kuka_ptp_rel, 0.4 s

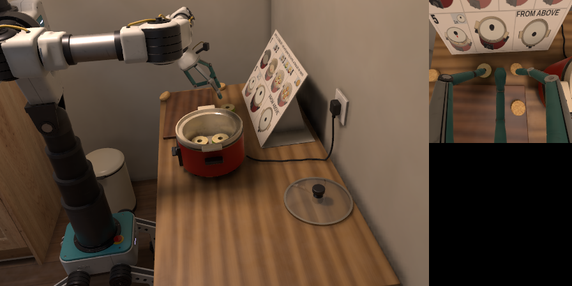R joints 90 7 -99 91 -120 81 34, 559 116 122, 47 -4 -88, -51 -83 -23, 80, tips 0 -48 200, 41 24 200, 38 -22 122. Torso joints 396. Camera 456 -1147 807, 6 81 -58, 99 -13 -9

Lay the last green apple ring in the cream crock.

PTP_REL {A1 -3.36, A2 -3.73, A3 -3.93, A4 -4.25, A5 -5.09, A6 -7.40, A7 -4.95}
GRIP(79.4)
